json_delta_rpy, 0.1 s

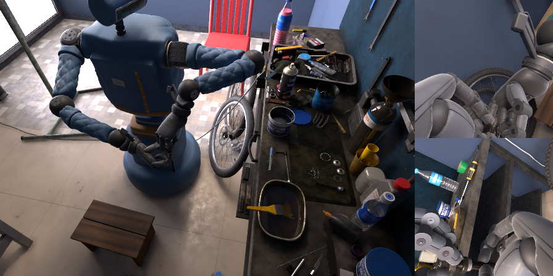R 505 312 87, -42 91 3, 81 39 -44, 0, tips 16 37 107, 24 52 109, 6 45 63, -14 43 56. L 505 306 143, 0 -1 -100, -88 47 0, 10, tips 17 -33 124, 25 -60 125, 6 -58 123, -13 -42 59. Camera 1057 563 876, -63 -13 -76, -20 98 0

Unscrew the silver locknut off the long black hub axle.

{"left": {"rotation": {"roll": 0.1, "pitch": -0.3, "yaw": 8.3}, "grip": 0.00, "thumb": {"thumb_x": 0.0, "thumb_y": 1.0, "thumb_z": 1.0}, "middle": {"middle_x": 0.0, "middle_y": -0.8, "middle_z": 1.0}}}
